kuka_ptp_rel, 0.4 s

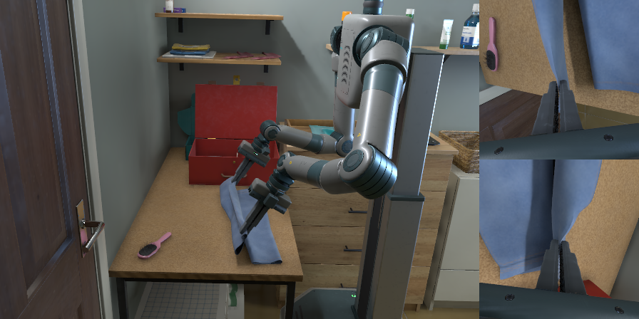R joints -8 2 -16 117 -7 -77 -79, 496 -143 869, 53 4 -85, 85 7 53, 4. L joints 22 56 -72 124 6 -70 -8, 455 299 884, 52 4 -85, -85 -6 -52, 4. Torso joints 928. Base. Camera 469 1475 1548, 1 -94 -34, -100 -1 2

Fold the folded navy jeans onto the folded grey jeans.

R: PTP_REL {A1 -6.50, A2 1.27, A3 -0.87, A4 1.49, A5 -2.99, A6 9.74, A7 1.92}
R: GRIP(1.5)
L: PTP_REL {A1 -7.19, A2 -0.05, A3 -1.11, A4 0.89, A5 -13.98, A6 0.27, A7 5.61}
L: GRIP(1.2)
